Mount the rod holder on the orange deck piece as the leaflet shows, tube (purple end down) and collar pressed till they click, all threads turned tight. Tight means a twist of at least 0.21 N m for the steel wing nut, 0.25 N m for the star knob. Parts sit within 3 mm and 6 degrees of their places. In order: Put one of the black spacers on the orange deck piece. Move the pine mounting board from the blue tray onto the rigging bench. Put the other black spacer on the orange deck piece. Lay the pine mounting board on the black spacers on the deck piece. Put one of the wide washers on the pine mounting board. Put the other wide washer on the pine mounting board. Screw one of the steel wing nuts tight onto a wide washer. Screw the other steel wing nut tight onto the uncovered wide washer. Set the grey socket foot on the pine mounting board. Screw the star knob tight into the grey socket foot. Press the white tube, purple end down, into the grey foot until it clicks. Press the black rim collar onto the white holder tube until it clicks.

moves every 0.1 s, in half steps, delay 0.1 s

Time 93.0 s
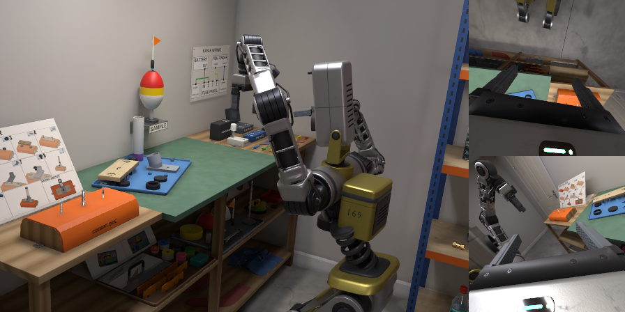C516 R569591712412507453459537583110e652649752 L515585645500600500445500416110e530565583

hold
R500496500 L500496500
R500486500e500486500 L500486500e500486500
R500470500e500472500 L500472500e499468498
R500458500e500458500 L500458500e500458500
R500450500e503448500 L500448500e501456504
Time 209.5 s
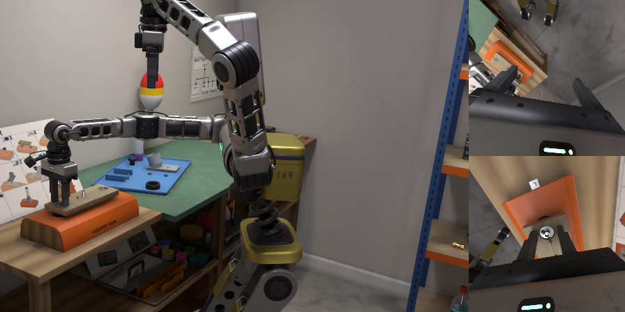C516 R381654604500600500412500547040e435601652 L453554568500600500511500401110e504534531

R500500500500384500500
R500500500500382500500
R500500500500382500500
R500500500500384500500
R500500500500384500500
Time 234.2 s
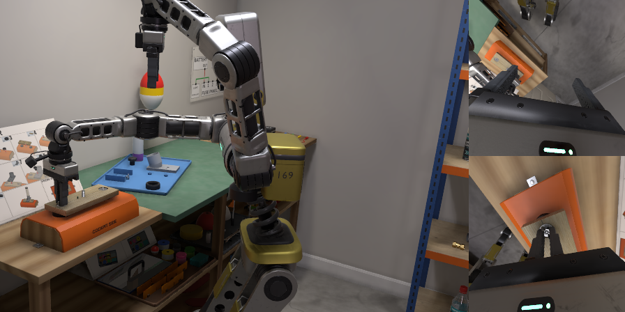C516 R382654605501600500436500577011e434601653 L454554568500600500511500401110e504534531

R493500498500618503500
R493500498500618503500
R493500498501620502500
R494500500501620502500
R494500500501616502500
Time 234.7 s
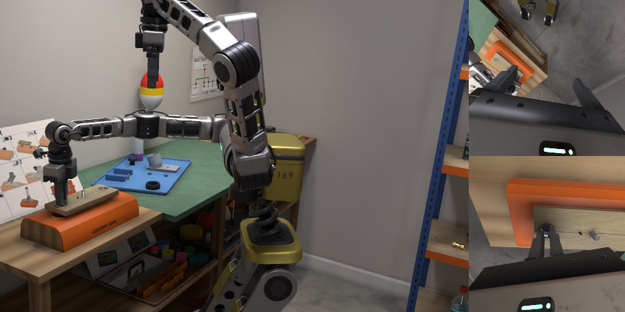C516 R382654604501600500541500591012e434601653 L454554568500600500511500401110e504534531

R494500500501592502500
R500500500500462500500
hold
hold
hold
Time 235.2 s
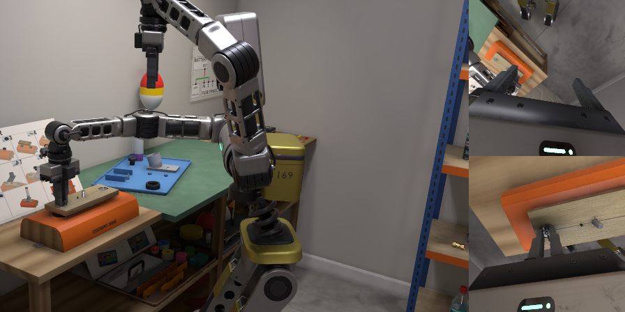C516 R382654605501600500545500589012e434601653 L453554568500600500511500401110e504534531

hold
R500500500500512500500
R500500500500526500500
R500500500500532500500
R502500499502530499500
R500500500502520499500
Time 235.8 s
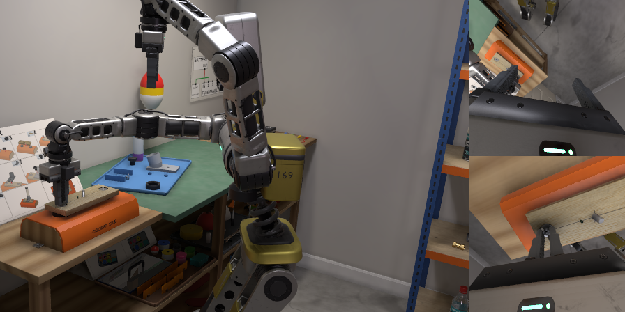C516 R382654605501600500558500581012e434601654 L453554568500600500511500401110e504534531

hold
hold
hold
R500500500500508500500
R500500500500540500500
R500500500500576500500
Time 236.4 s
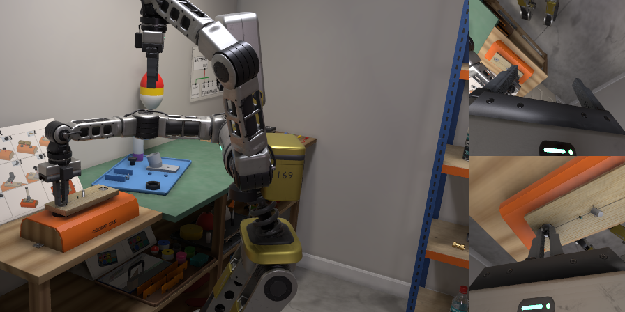C516 R382654605501600500566499575012e434601653 L453554568500600500511500401110e504534531

R500500500500500500500
hold
hold
hold
hold
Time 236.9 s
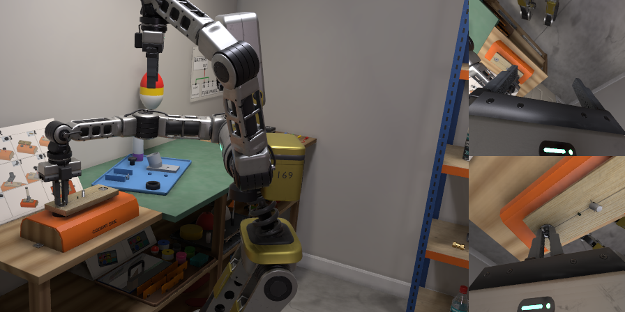C516 R381654605501600500574499568011e434601653 L453554568500600500511500401110e504534531

R502500499500500500500
R502500499500512500500
R502500499500526500500
R500500500500532500500
R500500500500530500500
R500500500502522499500
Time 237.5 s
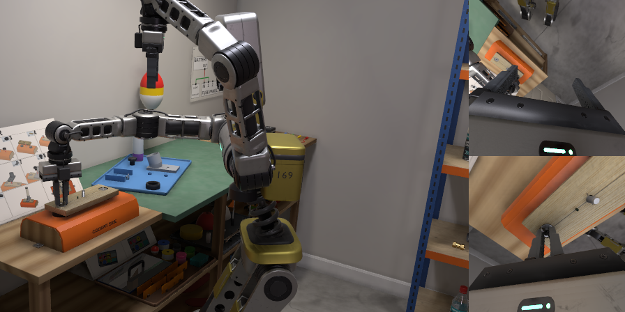C516 R382654605500600500584500553012e434600654 L453554568500600500511500401110e504534531

hold
hold
R500500500500508500520
hold
hold
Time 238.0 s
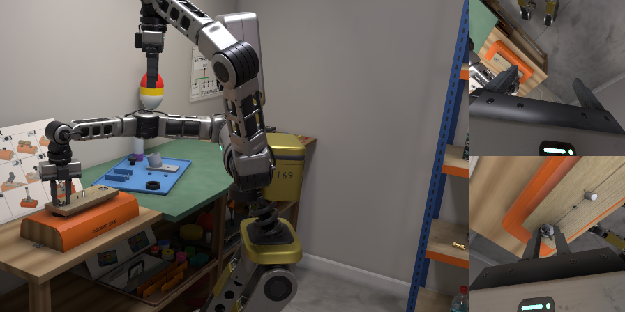C516 R382654605501600500587499549032e434600653 L453554568500600500511500401110e504534531

hold
R500496500
R500476500
R500456503
R498456515503502500500
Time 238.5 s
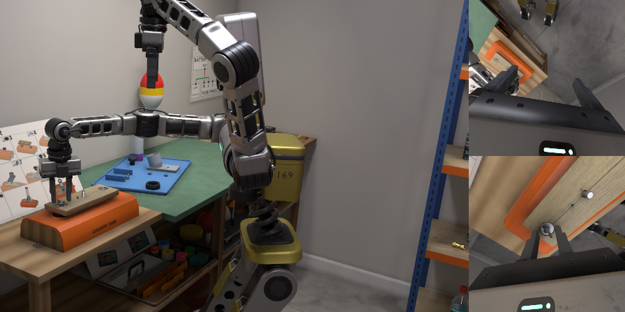C516 R382650605501600500587499548032e434599653 L453554568500600500511500401110e504534531

R495464534506504500503
R493472562508504503500
R493478589510502505500
R496488605510504505500
R500494609511504504500
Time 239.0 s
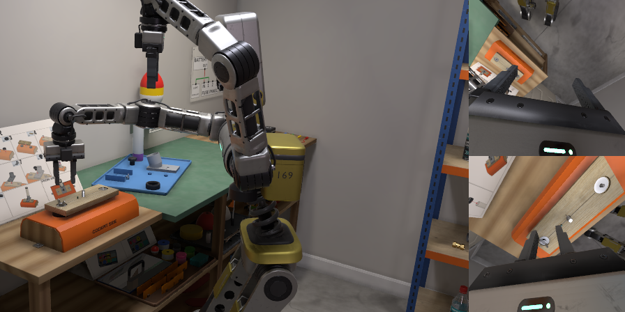C516 R380642624497600508589499545035e434593669 L453554568500600500511500401110e504534531

R503500609511504504500
R504506608511504504500
R507512608511504504500
R511514607511504504500
R514516604508506503500
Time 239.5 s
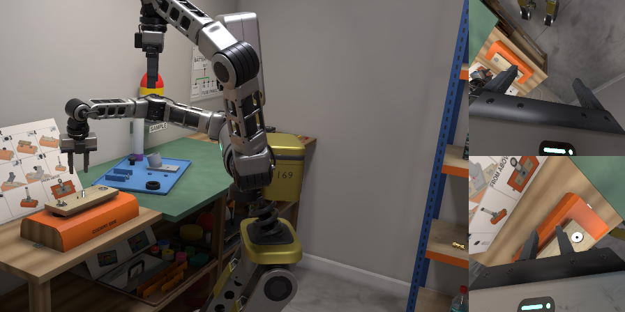C516 R382644651494598517591498542035e437593689 L453554568500600500511500401110e504534531

R516518606508506503500
R519520606511506504500
R522522603511506504500
R523522602508506503500
R523524602508506503500
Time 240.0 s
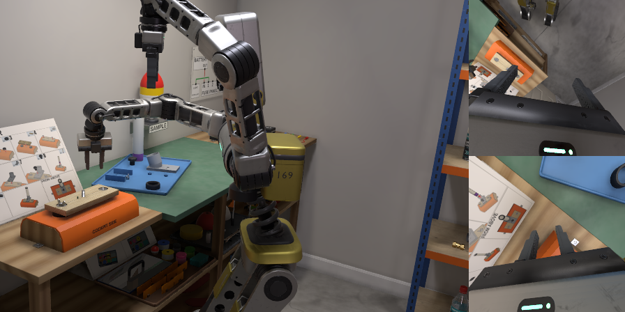C516 R387649680492596526593498537035e446596709 L453554568500600500511500401110e504534531

R523524602508506503500
R526524602508508503500
R527524601510508502500
R527526601510506502500e548502540
R526524602508508503500e549504537
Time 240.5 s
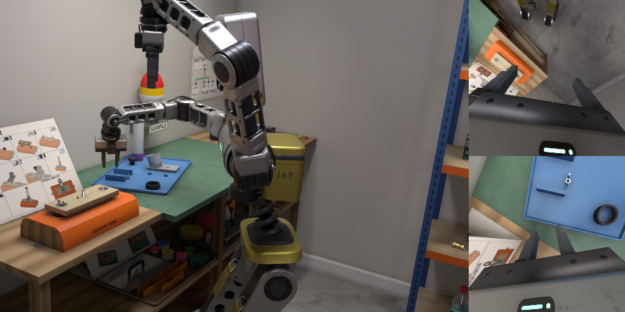C516 R395657711491593535595498530035e463599727 L453554568500600500511500401110e504534531

R525522601508508503500
R524522594508508503500
R520520586508508503500
R515518569507506502500
R510514547505506503500
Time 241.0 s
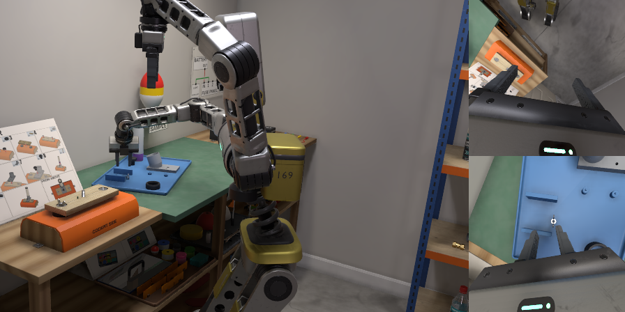C516 R401662736491590543597499523035e474602734 L453554568500600500511500401110e504534531

R505508524
hold
hold
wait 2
R504520502500498500491
R507540505502496499500
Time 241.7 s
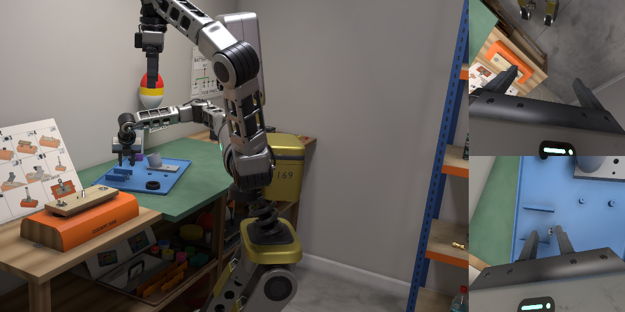C516 R402665739490589544598500522033e475602734 L453554568500600500511500401110e504534531

R505548509
R502546509500498500500
R501538504
R500526503
R498512501
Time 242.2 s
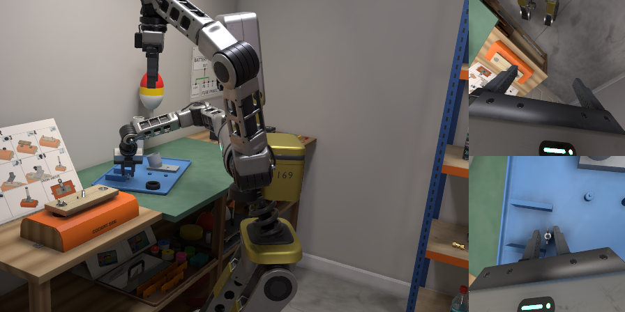C516 R403676741490589544597499523026e475605734 L453554568500600500511500401110e504534531

hold
hold
R502500499500500500474
hold
hold
hold
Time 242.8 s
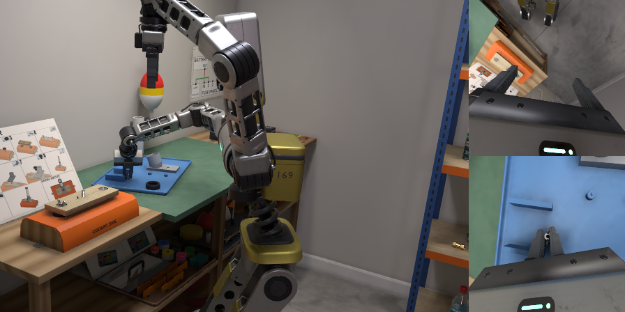C516 R403676741490589544597499523012e475605734 L453554568500600500511500401110e504534531

hold
hold
R500474500500498500500
R500446497500494500500
R501432486500484500500
R503432470500474500500
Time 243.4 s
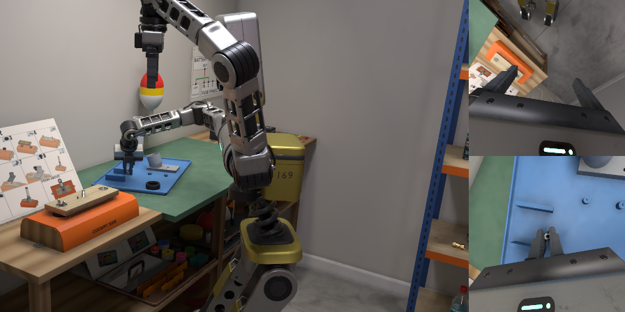C516 R403669740488589544596499527012e476604735 L453554568500600500511500401110e504534531

R503438455500468500500
R502446442500466500500
R500454431500466500500
R498460422500466500500e495486497
R494464415499466498500e485484492
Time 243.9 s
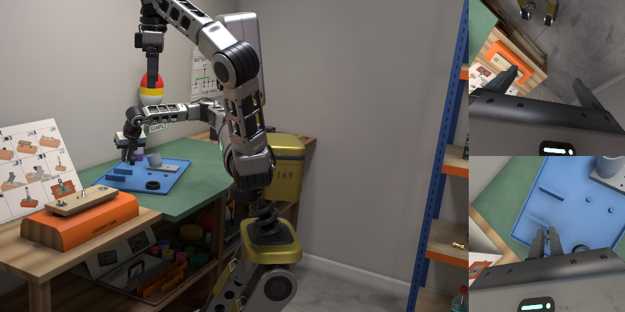C516 R403653725475589538583500556012e481601737 L453554568500600500511500401110e504534531

R494468412499466498500
R495472409500466500500
R494474405500464500500
R497480402499464498500
R497484399497466500500
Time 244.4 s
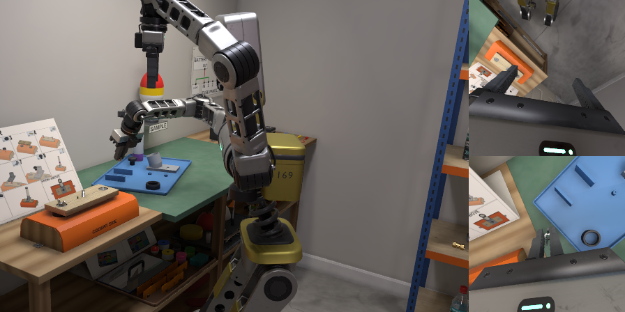C516 R402644696463589526557499582012e473598733 L453554568500600500511500401110e504534531

R500490397498466501500e458484473
R501492395500466500500e455482470
R504496395500466500500e454484466
R508502397500466500500
R512508399500464500500
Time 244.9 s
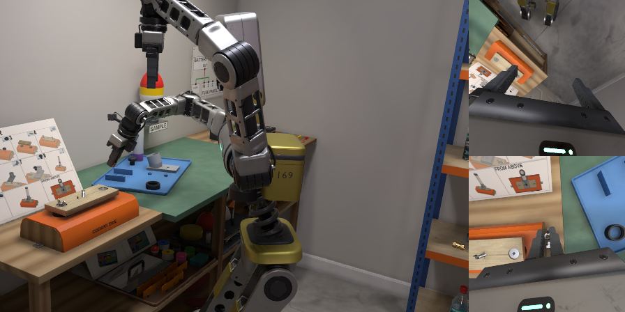C516 R402643670457589515531499595012e463594726 L453554568500600500511500401110e504534531

R513514403497464500500
R514518413497468500500
R515518429500472500500
R509516452500478500500
R503512473498484501500
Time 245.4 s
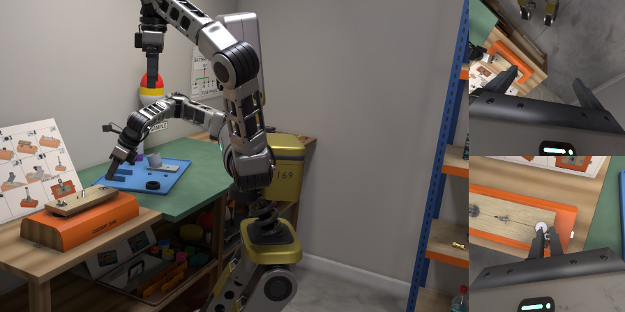C516 R406647646455589500500500600012e451595715 L453554568500600500511500401110e504534531

R501506489
R500502497500498500500
hold
hold
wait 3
R482500500
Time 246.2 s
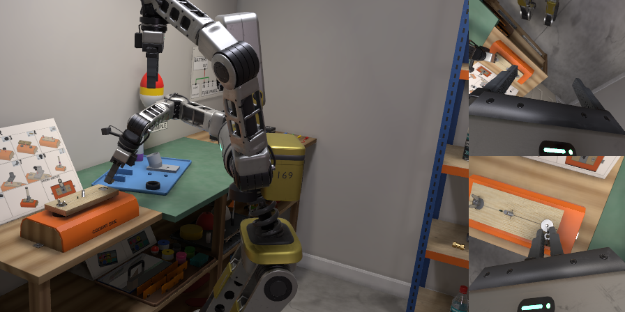C516 R406648645455589498496500600012e451595715 L453554568500600500511500401110e504534531

R467500499e492494488
R473508497
R486514499
R496512501
hold
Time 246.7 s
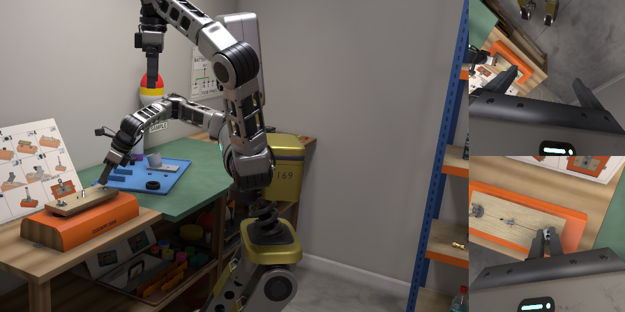C516 R400650645455589498496500600012e449596713 L453554568500600500511500401110e504534531

hold
hold
R500502500
R500506500
R500510500
R499512498
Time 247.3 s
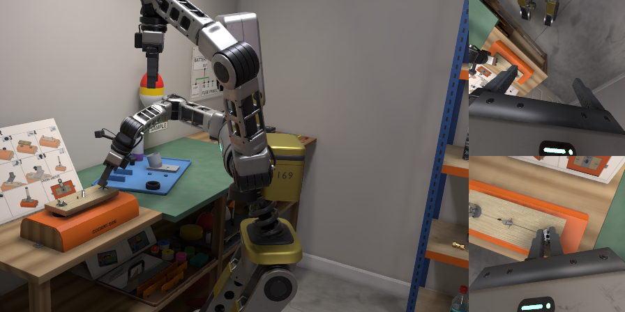C516 R400651645455589498496500600012e449596713 L453554568500600500511500401110e504534531

R500512500
R500512500
hold
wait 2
R500500500
hold
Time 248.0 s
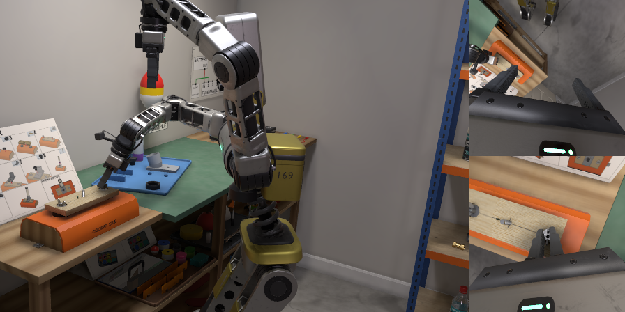C516 R400653644454589498496500600012e449597713 L454554568500600500511500401110e504534531

hold
hold
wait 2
R500500500500500500528
hold
hold
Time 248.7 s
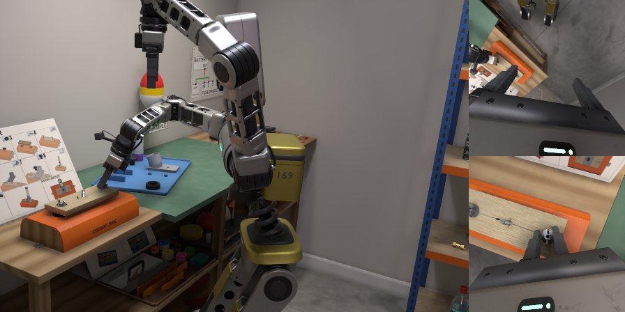C516 R400653644455589498496500600038e449597713 L453554568500600500511500401110e504534531

hold
R501502502501500492500
R504500502500500476500
R504500502502500463500
R506500500501500456500
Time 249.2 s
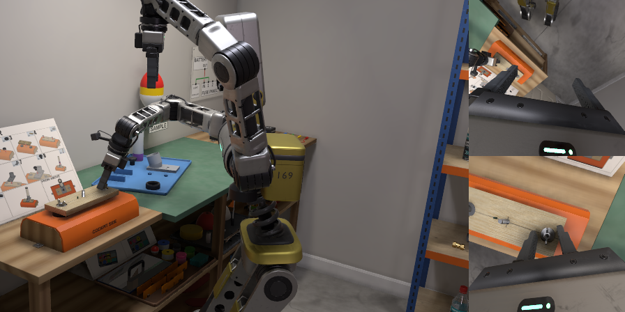C516 R401653645466594498496500600040e448596712 L453554568500600500511500401110e504534531

R507502499501500456500
R507504499501500459500
R506506500502478469500
R503504500504430486500
R500500500500396497500
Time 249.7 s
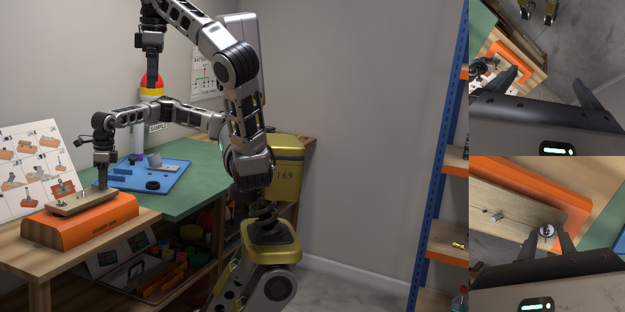C516 R402654645501600500472500596040e443597704 L453554568500600500511500401110e504534531

R500500500498384501500
R500500500498382501500e500498500
R500500500500382500500
R500500500498382501500
R500500500498382501500
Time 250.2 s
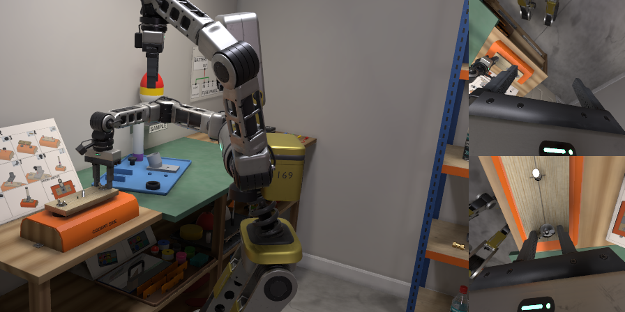C516 R403654645501600499401501517040e443598704 L453554568500600500511500401110e504534531

R498500501500384500500
R500500500500384500500
R500500500498382501500e500498500
R500500500498382501500
R500500500500382500500
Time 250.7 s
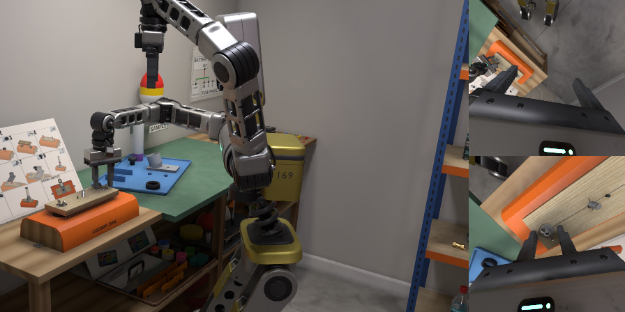C516 R402654645500600500433500426040e443598704 L453554568500600500511500401110e504534531

R500500500500382500500
R500500500500406500500
R500500500500452500500
hold
hold
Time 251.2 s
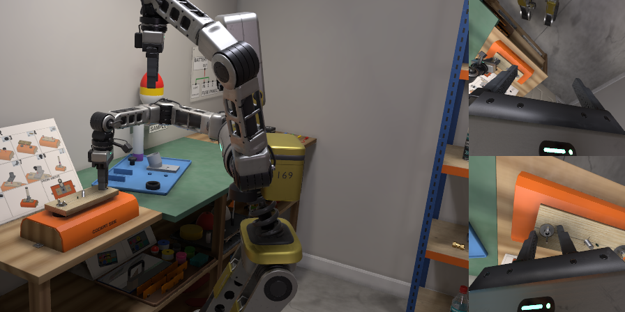C516 R402654645501600500505500400040e443599704 L453554568500600500511500401110e504534531

R500500500500502500460
hold
R500500500500500500500
hold
R500500500500506500500
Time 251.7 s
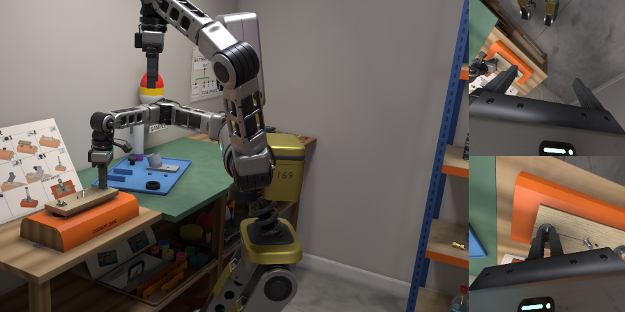C516 R402654644501600500504500400012e443599704 L453554568500600500511500401110e504534531

R500500500500542500500
R500500500500584500500
R500500503500606500500e501492502
R500500503502610499500
R500500503502612499500
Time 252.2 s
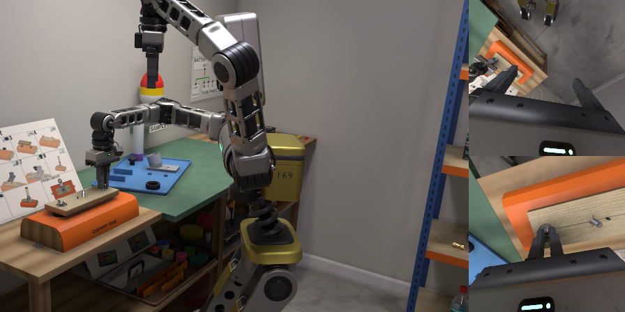C516 R402654644501600499435500424012e443598704 L453554568500600500511500401110e504534531

R501500502502612499500
R501500502502610499500
R501500502502610499500
R501500502502610499500e501494502
R501500502502610499500
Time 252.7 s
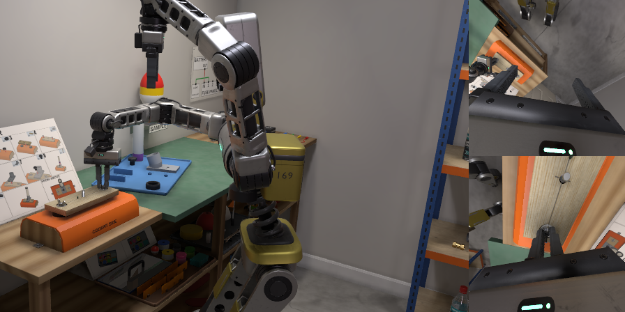C516 R402654644501600499400501509012e443599704 L453554568500600500511500401110e504534531

R501500502502612499500
R501500502502612499500
R501500502502610499500e501494502
R501500502502610499500
R501500502502610499500
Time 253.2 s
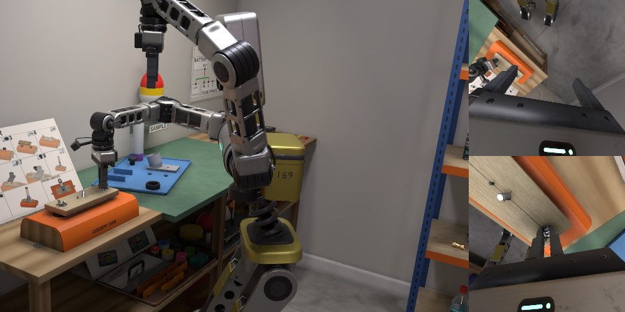C516 R402654644501600499458501591012e443597704 L453554568500600500511500401110e504534531

R501500502502610499500
R501500502502612499500e499490496
R501500502502612499500
R501500502502610499500
R501500502502610499500
